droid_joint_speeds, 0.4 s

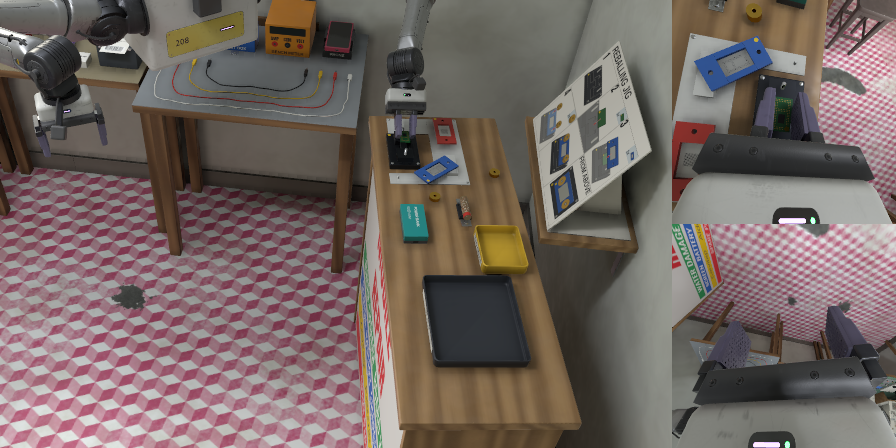R joints -18 111 30 109 113 -91 -138, 417 -445 299, 4 2 -100, -24 -97 -3, 94. L joints 86 76 -109 120 -131 23 35, 508 316 71, 66 -42 -62, -54 -84 0, 23. Torso joints 315. Base. Camera 1622 -723 1262, -56 43 -71, 56 83 5

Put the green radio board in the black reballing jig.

[0.00, 0.00, 0.00, 0.00, 0.00, 0.00, 0.00, 0.00, -0.10, -0.04, 0.02, -0.05, -0.14, -0.05, 0.10, 0.86, 0.001, 0.000, 0.000, 0.000]
